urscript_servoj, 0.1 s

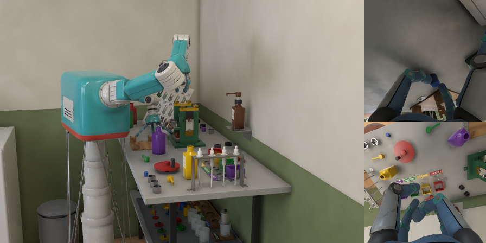R joints 84 92 -41 120 124 -113 43, 308 -351 346, -1 0 -100, 97 26 -1, 31, tips 0 -21 123, -17 0 87, 0 23 123, -25 0 123. L joints 59 54 -70 107 -92 66 45, 401 159 1, -10 -34 -94, 97 -26 -1, 126, tips 0 102 102, -7 0 111, 0 -99 106, -48 0 124. Torso joints 459. Base. Camera -678 -2239 646, 46 87 -21, 89 -47 0
servoj([1.4627, 1.6033, -0.7208, 2.0890, 2.1606, -1.9683, 0.7429]) # right
rq_move(192) # right
set_thumb([0.000, -0.021, 0.123]) # right
set_index([-0.017, 0.000, 0.087]) # right
set_middle([0.000, 0.023, 0.123]) # right
set_ring([-0.025, 0.000, 0.123]) # right
servoj([1.0362, 0.9426, -1.2271, 1.8684, -1.6086, 1.1528, 0.7910]) # left
rq_move(0) # left
set_thumb([0.000, 0.102, 0.102]) # left
set_index([-0.007, 0.000, 0.111]) # left
set_middle([0.000, -0.099, 0.106]) # left
set_ring([-0.048, 0.000, 0.124]) # left
set_torso([0.459])
set_base([0.000, 0.000, 0.0000])

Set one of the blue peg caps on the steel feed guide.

servoj([1.4652, 1.6014, -0.7204, 2.0862, 2.1613, -1.9712, 0.7438]) # right
set_ring([-0.026, 0.000, 0.123]) # right
servoj([1.0372, 0.9349, -1.2292, 1.8653, -1.6116, 1.1529, 0.7970]) # left
set_thumb([0.000, 0.102, 0.103]) # left
set_index([-0.006, 0.000, 0.111]) # left
